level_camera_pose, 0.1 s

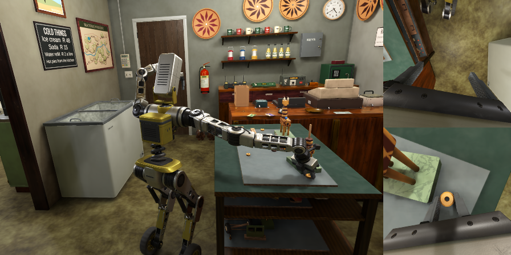R 554 605 1053, 43 87 26, 51 0 -86, 33. L -130 267 1908, 0 100 0, -86 0 52, 110. Base. Camera 635, -1 30 95, 100 5 0
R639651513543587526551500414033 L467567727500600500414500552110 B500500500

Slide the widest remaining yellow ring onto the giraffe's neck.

R638646513543587526551500414027
